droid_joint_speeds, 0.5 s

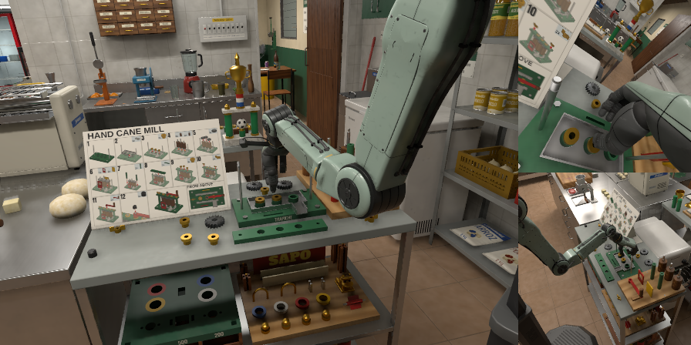R joints 15 11 95 -15 -73 25, 618 -177 55, -2 0 -100, 77 -63 -2, 37, tips 20 28 148, 31 84 150, 8 84 150, -13 48 79. Torso joints 834. Camera -122 492 515, 71 -59 -39, -66 -75 -5

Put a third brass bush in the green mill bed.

[-0.14, 0.44, -0.67, -0.47, -0.15, 0.77, 0.68, 0.000, 0.000, 0.000, 0.000, 0.000, 0.000, 0.000, 0.000, 0.000, 0.000, 0.000, 0.000, 0.000]
